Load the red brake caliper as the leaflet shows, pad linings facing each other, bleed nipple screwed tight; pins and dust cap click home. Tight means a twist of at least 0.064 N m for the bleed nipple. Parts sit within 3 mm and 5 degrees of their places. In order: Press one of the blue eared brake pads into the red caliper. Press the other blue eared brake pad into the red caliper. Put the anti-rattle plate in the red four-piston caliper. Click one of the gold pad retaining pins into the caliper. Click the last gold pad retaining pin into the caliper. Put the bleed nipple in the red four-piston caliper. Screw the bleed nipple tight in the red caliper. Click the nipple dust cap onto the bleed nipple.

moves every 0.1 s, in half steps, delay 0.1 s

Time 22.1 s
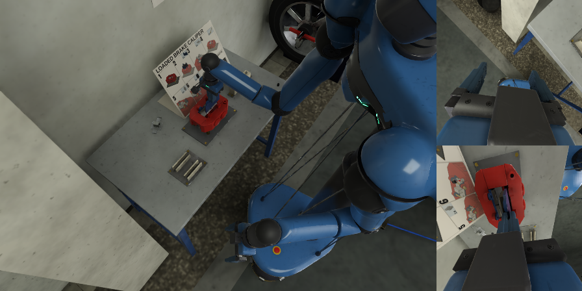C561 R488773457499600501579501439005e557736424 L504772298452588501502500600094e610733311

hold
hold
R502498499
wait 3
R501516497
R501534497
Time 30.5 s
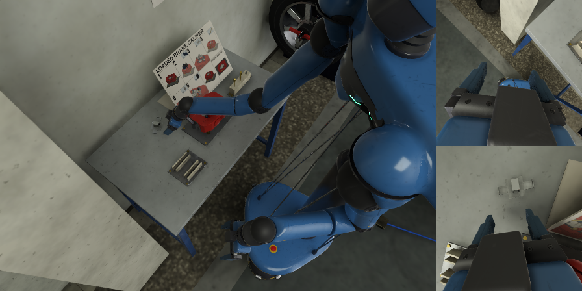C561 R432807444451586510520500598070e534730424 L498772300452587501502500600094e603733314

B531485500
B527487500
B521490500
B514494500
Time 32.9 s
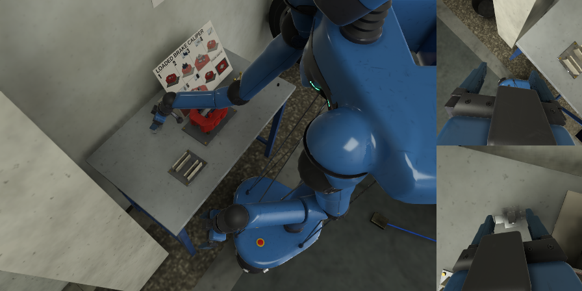C561 R415811452451587510520500598070e516730432 L481772309452588501502500600094e587733322

hold
R500500500
R499500503
hold
R500500500
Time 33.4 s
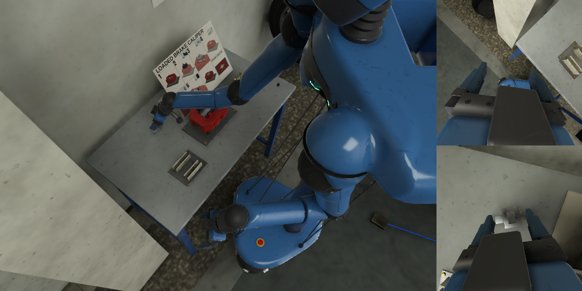C561 R414811452451587510520500598070e516729432 L481772309452588501502500600094e587733322

hold
hold
R501516502500498500466
R501532504500496500500
R501530504
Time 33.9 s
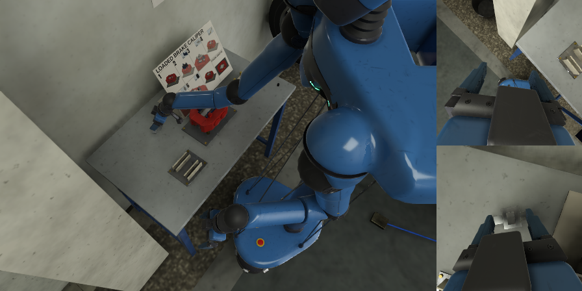C561 R414813453451587509519500598070e515729433 L481772309452588501502500600094e587733322

R501520502
R500510500
hold
hold
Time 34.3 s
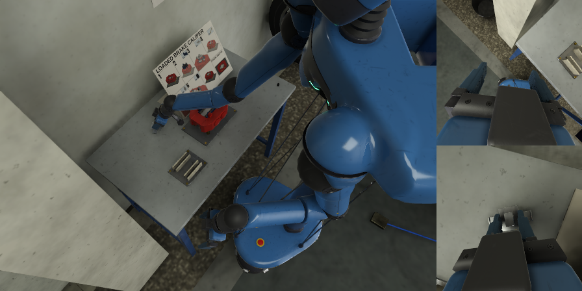C561 R414817453451587509518500598036e512727434 L481772309452588501502500600094e587733322

R502498499500500500464
R502500499
hold
hold
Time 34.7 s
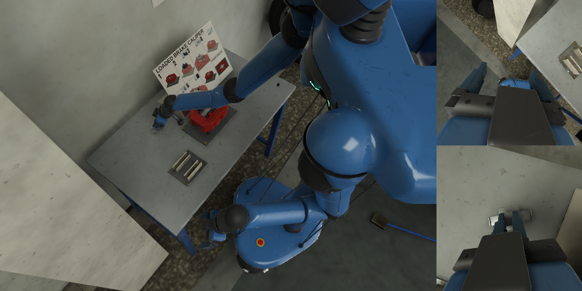C561 R415817453451587509518500598017e512727434 L481772309452588501502500600094e587733322

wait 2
R504476499500502500500
R512448498500508500500
R532430494500518500500
R550422493500528500500
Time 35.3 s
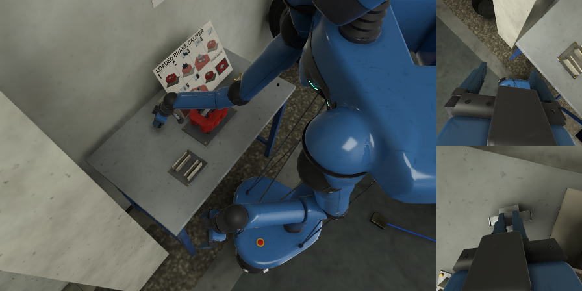C561 R417810453452587511523500597017e517730432 L480772309452588501502500600094e587733322

R560416492500532500500
R562414491500534500500
R560418492500536500500
R558422490500534500500
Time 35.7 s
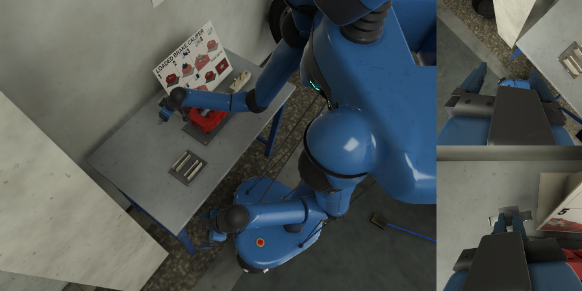C561 R430792451456587522545500589017e533736428 L481772309452588501502500600094e587733322

R546440494500526500500
R530458495500518500500
R514478498500510500500
hold
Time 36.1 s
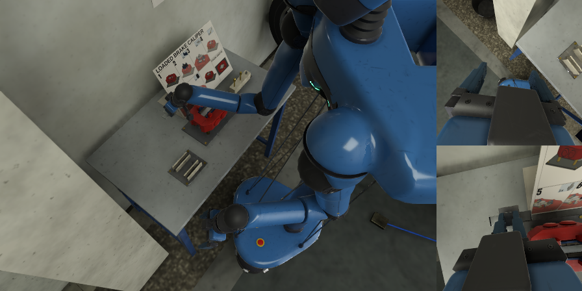C561 R439780450460587530560501580017e541738426 L481772309452588501502500600094e587733322

R500500500
hold
hold
B493498500
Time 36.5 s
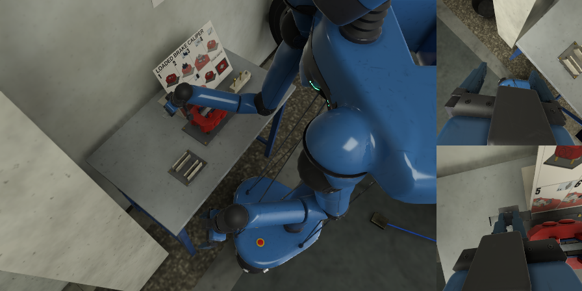C561 R439780450460587530561500580017e541738426 L481772309452588501502500600094e587733322

B481495500
B467491501
B455488501
B447486500
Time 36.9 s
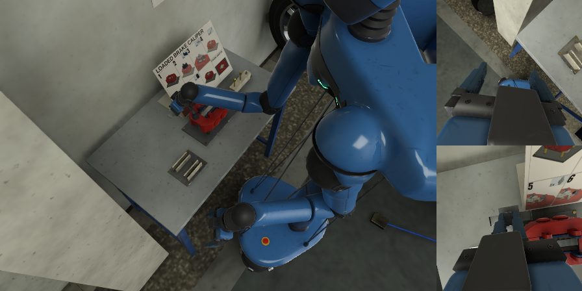C561 R447781452461587530560500580017e549738428 L489773311453588501501500600094e594733324

B444485500
B445485501
B451487501
B461490501
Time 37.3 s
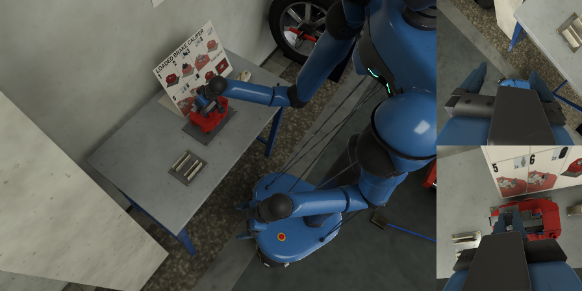C561 R474779458460587530560501580017e573738434 L517772318452587501501500600094e619733330

B474493500
B488496500
hold
hold
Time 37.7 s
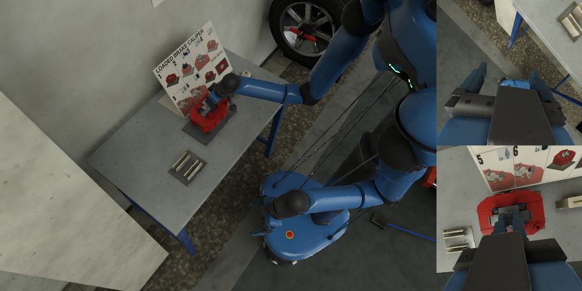C561 R484779461459586530560501580017e585738437 L526772320451587501501500600094e631733334

hold
hold
hold
R511504503
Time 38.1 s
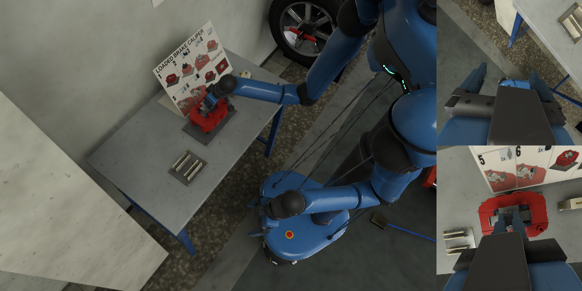C561 R482780460460587530560500580017e585738437 L524772320452588501501500600094e631733334

R513514502
R507512502
hold
hold
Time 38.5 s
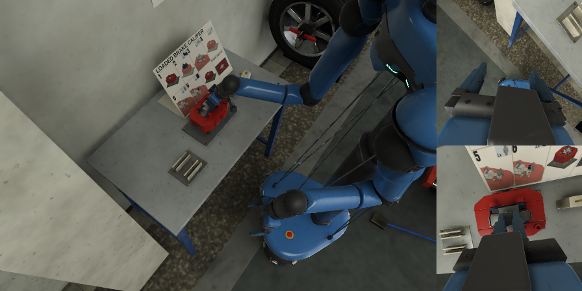C561 R484782461460587530560500580017e587738437 L525772320452588501501500600094e631733334

hold
R502498499
hold
hold
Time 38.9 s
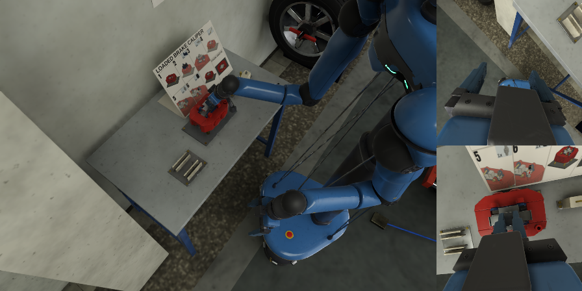C561 R484782461460587530560500580017e587738437 L525772320452588501501500600094e631733334

hold
hold
R502498499
R502498499
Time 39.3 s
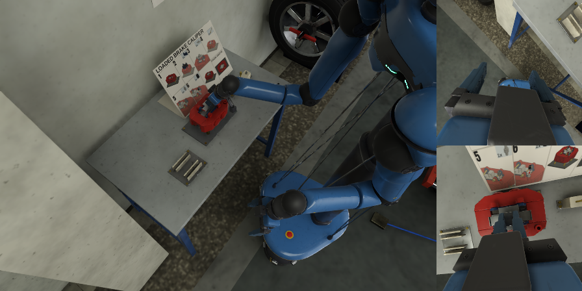C561 R484782461460587530560500580017e587738437 L525772320452588501501500600094e631733334

hold
hold
R496500499500502500500
R489504499
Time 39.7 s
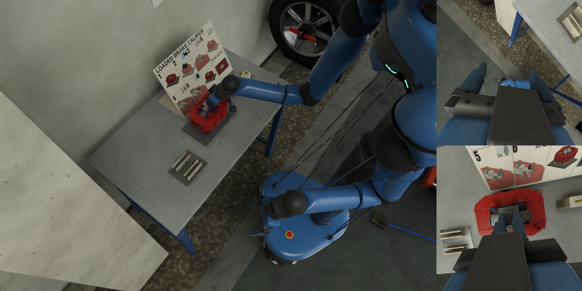C561 R484782461460587530560500580017e587738437 L525772320452588501501500600094e631733334

R491512499
R496522499
R500524500
R502520499
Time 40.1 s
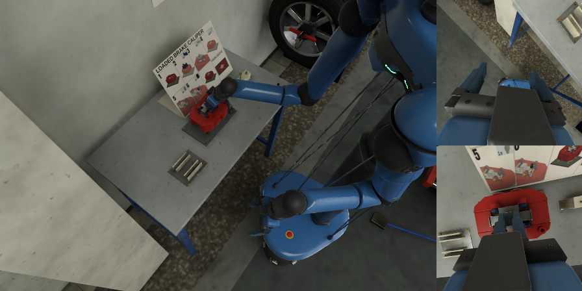C561 R482786461460587530561500579017e585738437 L525772320452588501501500600094e631733334

R502516499
R500514500
R500508500
hold
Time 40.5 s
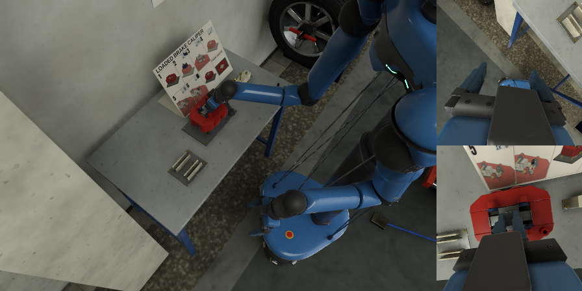C561 R482789461460587530561500579017e585738437 L525772320452588501501500600094e631733334

hold
R500500500500500500510
R500500500500500500509
hold
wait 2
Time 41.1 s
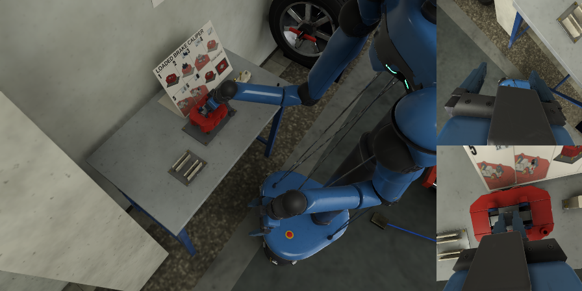C561 R482789461460587530561500579023e586738437 L525772320452588501501500600094e631733334

R500500500
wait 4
R500500500
R498500501
hold
R500500500
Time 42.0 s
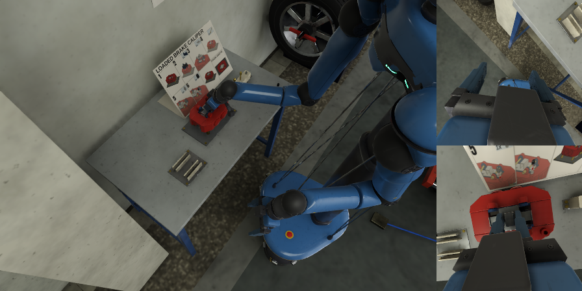C561 R482789461460587530561500579026e585738437 L525772320452588501501500600094e631733334

hold
hold
R503476503500496500500
R507458508500492500504
R512468517500480500500
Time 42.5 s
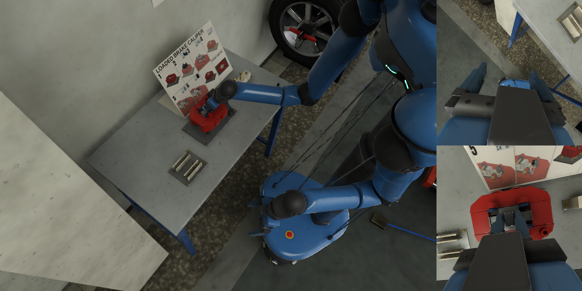C561 R482787461460587530560500580026e586738437 L525772320452588501501500600094e631733334

R518488526500468500500
R522498531500464500500
R523500533500464500500
R522500531500462500500
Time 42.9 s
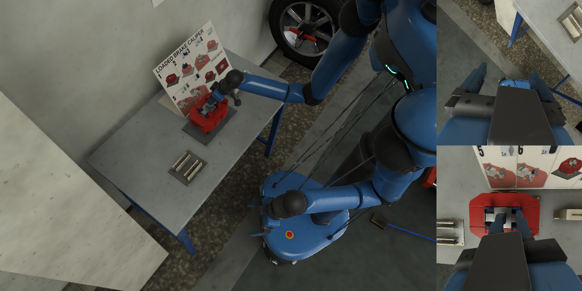C561 R486783466455587521542500591030e591739438 L525772320452588501501500600094e631733334

R522502531500462500500
R522500531500464500500
R522500531502464499500
R522502531502462499500
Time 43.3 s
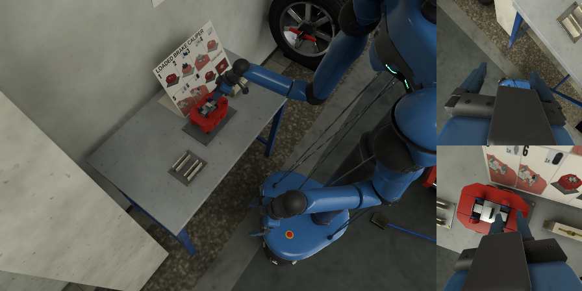C561 R491784473451587507515501599030e593739438 L525772320452588501501500600094e631733334

R522502531500462500500
R522502531500464500500
R522502529500464500500
R522504531500462500500
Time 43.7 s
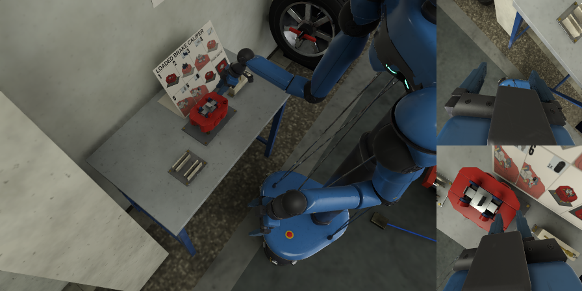C561 R496784480450587493487500599030e592739441 L525772320452588501501500600094e631733334

R522504531500462500500
R522504531502462499500
R522504531502464499500
R522504529499464498500
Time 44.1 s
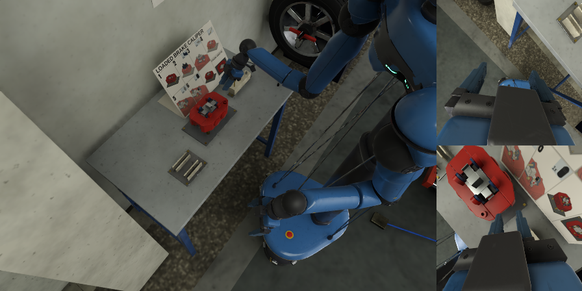C561 R500785486454586479459500591030e588738446 L525772320452588501501500600094e631733334

R522504529499462498500
R522502531500462500500
R522504531500464500500
R522504531500464500500
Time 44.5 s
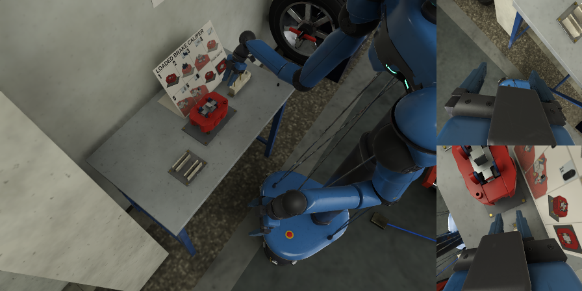C561 R505786493462586467435500576030e582736454 L525772320452588501501500600094e631733334

R522504531502462499500
R522504531502462499500
R522504529500464500500
R522504529500464500500
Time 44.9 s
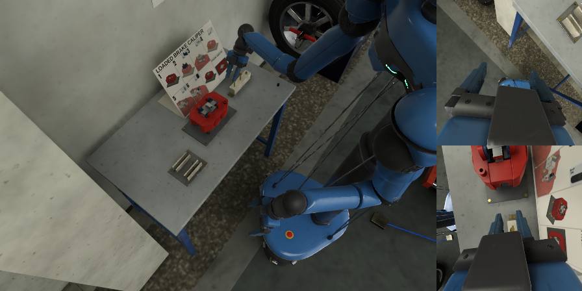C561 R510787500473587458416500554030e577732463 L525772320452588501501500600094e631733334

R522508529499466498500
R515514521501476497500
R508518512502486499500
R506514505
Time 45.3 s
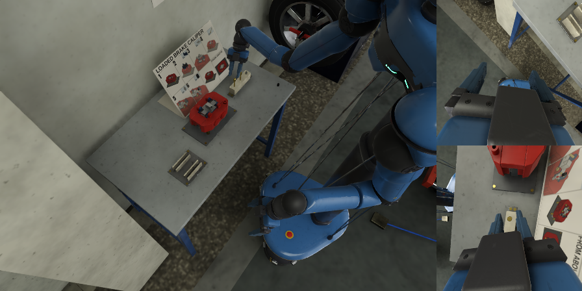C561 R514789506484586452406500533030e572728471 L525772320452588501501500600094e631733334

hold
hold
R500498500500500500500
hold
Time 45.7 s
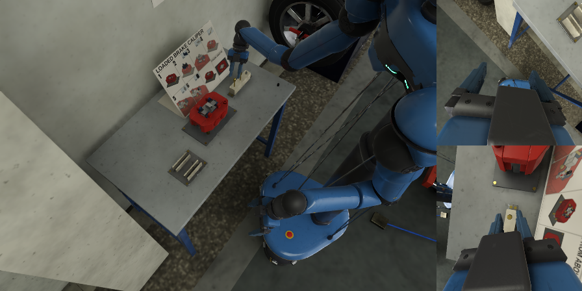C561 R515791506485587452405500531030e572727472 L525772320452588501501500600094e631733334

R498500501
hold
hold
hold
R502514499500498500494
